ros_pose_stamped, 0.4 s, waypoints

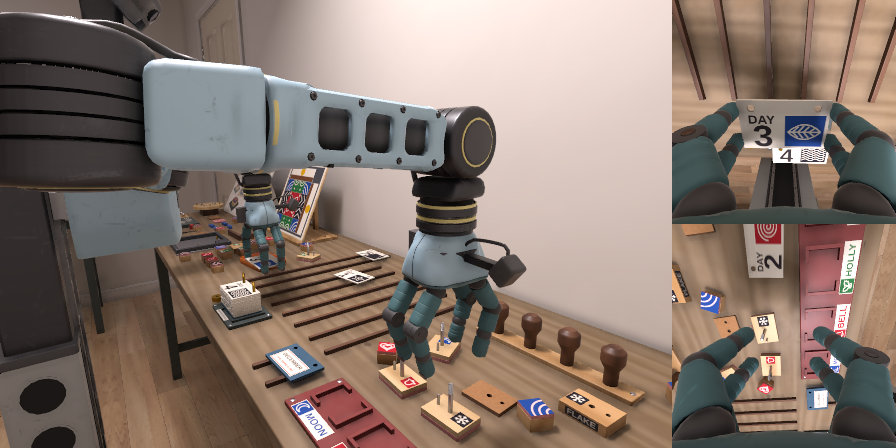R 305 -512 126, 0 1 -100, -100 7 0, 57, tips 19 -37 131, 19 37 131, -19 36 131, -19 -36 131. L 294 0 97, 2 1 -100, 0 -100 -1, 85, tips 18 51 131, 19 -51 131, -19 -51 131, -19 51 131. Base. Camera 7 -795 357, 50 84 -22, 85 -52 -4
right_pose: {position: {x: 0.3054, y: -0.5122, z: 0.1256}, orientation: {x: -0.682, y: 0.731, z: 0.002, w: 0.002}}
right_gripper: {position: 0.0571}
right_thumb: {thumb_x: 0.0185, thumb_y: -0.0368, thumb_z: 0.1310}
right_index: {index_x: 0.0186, index_y: 0.0365, index_z: 0.1310}
right_middle: {middle_x: -0.0186, middle_y: 0.0365, middle_z: 0.1313}
right_ring: {ring_x: -0.0186, ring_y: -0.0365, ring_z: 0.1313}
left_pose: {position: {x: 0.2936, y: 0.0000, z: 0.0969}, orientation: {x: -1.000, y: -0.001, z: -0.008, w: 0.005}}
left_gripper: {position: 0.0852}
left_thumb: {thumb_x: 0.0185, thumb_y: 0.0507, thumb_z: 0.1312}
left_index: {index_x: 0.0186, index_y: -0.0507, index_z: 0.1310}
left_middle: {middle_x: -0.0186, middle_y: -0.0506, middle_z: 0.1310}
left_ring: {ring_x: -0.0186, ring_y: 0.0509, ring_z: 0.1309}
base: {forward: 0.0000, left: 0.0000, turn_left: 0.000}

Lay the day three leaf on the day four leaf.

right_pose: {position: {x: 0.3055, y: -0.5122, z: 0.1255}, orientation: {x: -0.682, y: 0.731, z: 0.002, w: 0.003}}
right_gripper: {position: 0.0578}
right_thumb: {thumb_x: 0.0185, thumb_y: -0.0375, thumb_z: 0.1312}
right_index: {index_x: 0.0186, index_y: 0.0375, index_z: 0.1312}
right_middle: {middle_x: -0.0186, middle_y: 0.0369, middle_z: 0.1313}
right_ring: {ring_x: -0.0186, ring_y: -0.0369, ring_z: 0.1313}
left_pose: {position: {x: 0.2185, y: -0.0276, z: 0.0932}, orientation: {x: -1.000, y: 0.006, z: -0.002, w: 0.001}}
left_gripper: {position: 0.0705}
left_thumb: {thumb_x: 0.0185, thumb_y: 0.0439, thumb_z: 0.1319}
left_index: {index_x: 0.0186, index_y: -0.0398, index_z: 0.1318}
left_middle: {middle_x: -0.0186, middle_y: -0.0398, middle_z: 0.1319}
left_ring: {ring_x: -0.0186, ring_y: 0.0394, ring_z: 0.1317}
base: {forward: 0.0000, left: 0.0001, turn_left: 0.000}
